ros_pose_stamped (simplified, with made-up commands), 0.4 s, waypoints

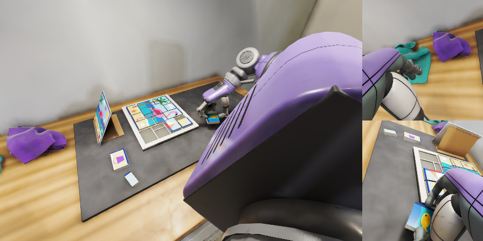R 271 -511 47, -8 16 -98, 82 58 3, 24, tips 16 20 106, 16 74 108, 7 44 64, -11 42 57. L 484 -31 206, 0 0 -100, -100 0 0, 96, tips 15 12 123, 21 -106 124, 4 -106 125, -13 -107 122. Base. Head -61 40. Camera 157 -74 406, 38 -67 -64, -87 -49 0
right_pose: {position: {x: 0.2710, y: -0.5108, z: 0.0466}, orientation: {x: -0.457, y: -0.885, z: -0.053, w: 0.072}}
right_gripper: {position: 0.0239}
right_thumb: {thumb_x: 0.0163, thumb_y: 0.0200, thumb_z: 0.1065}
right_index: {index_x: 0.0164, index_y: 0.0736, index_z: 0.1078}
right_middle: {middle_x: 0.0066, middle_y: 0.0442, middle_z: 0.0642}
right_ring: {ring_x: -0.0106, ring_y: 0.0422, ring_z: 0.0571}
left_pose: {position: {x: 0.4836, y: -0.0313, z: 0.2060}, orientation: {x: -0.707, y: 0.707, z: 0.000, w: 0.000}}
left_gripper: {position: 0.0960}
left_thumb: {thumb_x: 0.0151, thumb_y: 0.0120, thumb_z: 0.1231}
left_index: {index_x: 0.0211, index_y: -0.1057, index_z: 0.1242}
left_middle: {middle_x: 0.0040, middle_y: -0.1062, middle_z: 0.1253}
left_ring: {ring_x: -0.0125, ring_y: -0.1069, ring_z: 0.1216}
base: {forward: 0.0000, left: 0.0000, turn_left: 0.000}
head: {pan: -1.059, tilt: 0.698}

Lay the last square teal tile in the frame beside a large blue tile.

right_pose: {position: {x: 0.3138, y: -0.4703, z: 0.0472}, orientation: {x: -0.155, y: -0.983, z: -0.030, w: 0.088}}
right_gripper: {position: 0.0086}
right_thumb: {thumb_x: 0.0164, thumb_y: 0.0232, thumb_z: 0.1054}
right_index: {index_x: 0.0173, index_y: 0.0700, index_z: 0.1069}
right_middle: {middle_x: 0.0066, middle_y: 0.0443, middle_z: 0.0642}
right_ring: {ring_x: -0.0106, ring_y: 0.0422, ring_z: 0.0570}
left_pose: {position: {x: 0.4838, y: -0.0314, z: 0.2058}, orientation: {x: -0.707, y: 0.707, z: 0.000, w: 0.000}}
